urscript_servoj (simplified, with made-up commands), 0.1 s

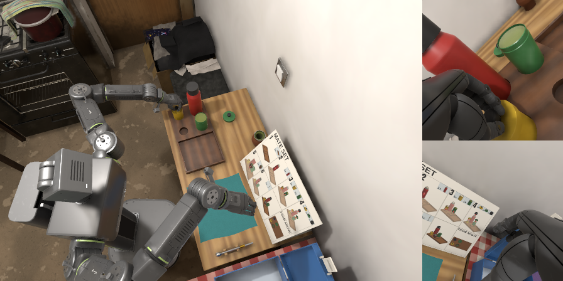R joints 136 14 -115 80 -76 70 -119, 564 -21 416, 0 0 -100, 100 0 0, 81, tips 13 -10 103, 18 89 104, 3 90 105, -11 90 102, -24 88 86. L joints 93 131 -108 121 71 -40 14, 266 548 103, 3 1 -100, -95 -31 -4, 9, tips 9 -26 103, 20 -42 103, 3 -52 105, -9 -36 47, -18 -35 43. Torso joints 679. Base. Camera 521 -228 1300, -5 44 -90, 100 3 -4
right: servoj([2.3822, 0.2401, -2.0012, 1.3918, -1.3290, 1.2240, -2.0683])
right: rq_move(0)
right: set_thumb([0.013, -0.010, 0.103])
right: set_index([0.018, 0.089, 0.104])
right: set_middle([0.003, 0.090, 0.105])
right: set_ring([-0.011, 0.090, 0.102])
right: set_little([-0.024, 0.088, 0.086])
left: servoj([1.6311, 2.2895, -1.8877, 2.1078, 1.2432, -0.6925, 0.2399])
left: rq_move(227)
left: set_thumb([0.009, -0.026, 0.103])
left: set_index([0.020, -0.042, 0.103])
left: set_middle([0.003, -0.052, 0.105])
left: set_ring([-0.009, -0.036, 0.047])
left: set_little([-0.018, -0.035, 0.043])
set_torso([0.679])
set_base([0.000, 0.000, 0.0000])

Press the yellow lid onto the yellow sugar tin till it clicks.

right: servoj([2.3799, 0.2293, -1.9989, 1.3759, -1.3254, 1.2293, -2.0745])
left: servoj([1.6298, 2.2870, -1.8921, 2.0966, 1.2513, -0.6874, 0.2346])
left: rq_move(255)
left: set_thumb([0.016, -0.052, 0.092])
left: set_index([0.018, -0.036, 0.100])
left: set_middle([0.004, -0.036, 0.098])
set_torso([0.678])
set_base([0.000, 0.000, -0.0001])
